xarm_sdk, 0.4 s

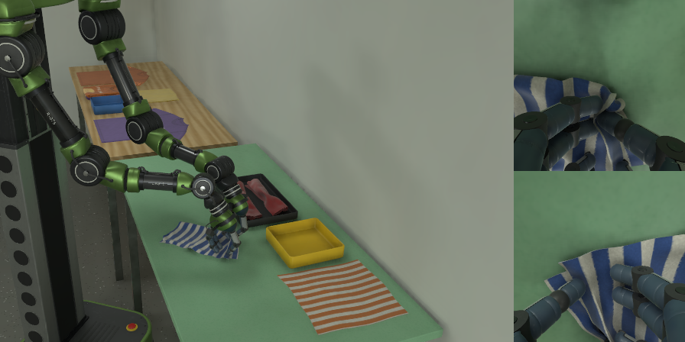R 628 -54 21, -3 11 -99, -98 18 5, 23, tips 0 -22 145, 12 18 147, -12 19 146. L 630 25 26, -6 -9 -99, 98 -20 -4, 0, tips 0 6 142, 12 -5 144, -12 -6 144. Base. Camera 1128 -1476 1014, -24 87 -43, 96 28 3
right.set_servo_cartesian([627.8, -54.4, 21.0, 177.3, 5.7, -100.4])
right.set_gripper_position(155)
right.move_thumb(0.0, -21.5, 145.1)
right.move_index(11.5, 18.4, 146.6)
right.move_middle(-11.5, 18.8, 146.5)
left.set_servo_cartesian([630.3, 25.5, 25.7, -177.8, 5.7, 78.9])
left.set_gripper_position(0)
left.move_thumb(0.0, 6.5, 142.0)
left.move_index(11.5, -5.5, 143.9)
left.move_middle(-11.5, -5.6, 144.2)
base.move(0.0, 0.0, 0.0)

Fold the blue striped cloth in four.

right.set_servo_cartesian([635.8, -54.1, 23.4, 177.2, 5.6, -95.8])
right.set_gripper_position(228)
right.move_thumb(0.0, -26.0, 145.1)
right.move_index(11.5, 24.8, 146.4)
right.move_middle(-11.5, 24.5, 146.5)
left.set_servo_cartesian([630.1, 25.2, 25.7, -177.8, 5.7, 78.9])
left.move_thumb(0.0, -6.5, 135.3)
left.move_index(11.5, 4.1, 139.7)
left.move_middle(-11.5, 5.2, 139.2)
base.move(0.0, 0.1, 0.0)
